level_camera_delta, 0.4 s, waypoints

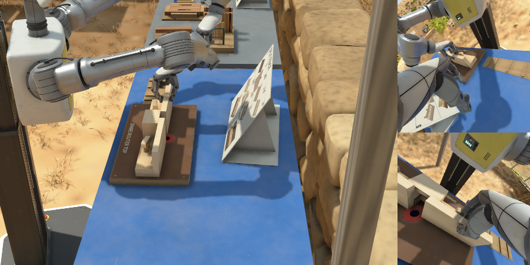R -133 1023 1827, 0 100 -1, -100 0 4, 18, tips 16 32 134, 25 66 135, 6 66 136, -11 47 60. L 11 950 2093, 0 100 0, 55 0 84, 19, tips 16 -25 122, 17 -76 124, 7 -47 80, -11 -44 71. Camera 1923, -1 54 84, 100 1 0

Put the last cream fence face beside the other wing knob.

R502467488500500500512t499493500i500508500m500510500r500499503 L500500500t500500500i500500500m500500500r500500500
